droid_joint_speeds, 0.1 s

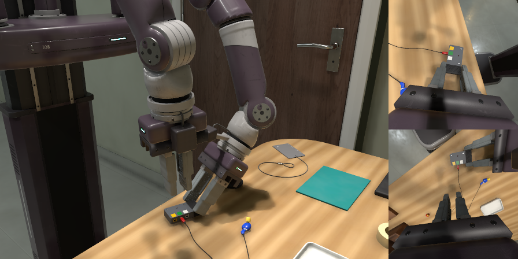R joints -17 44 37 67 7 31 26, 490 -46 134, 0 6 -100, 26 96 6, 16. L joints 0 65 49 43 54 49 28, 432 51 23, -17 -61 -77, -96 26 0, 35. Torso joints 823. Camera 875 -372 433, -67 64 -38, 69 73 0

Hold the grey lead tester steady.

[0.00, 0.00, 0.00, 0.00, 0.00, 0.00, 0.00, 0.83, 0.01, 0.09, -0.04, -0.05, -0.01, 0.01, 0.00, 1.00, 0.000]
